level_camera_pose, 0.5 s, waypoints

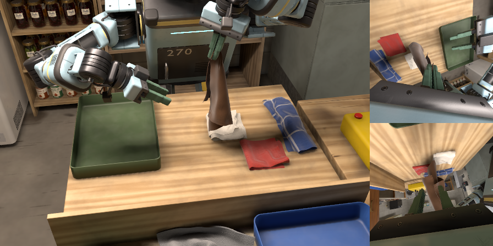R -64 609 890, 80 58 17, -21 0 98, 34. L 69 489 908, -24 97 8, -90 -25 36, 2. Base. Camera 832, -1 62 78, 100 1 0
R484652472580558517479500598034 L517622477476597508410475536002 B500500500

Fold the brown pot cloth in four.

R493653474577555533460500592034 L517622477476596511425474560000
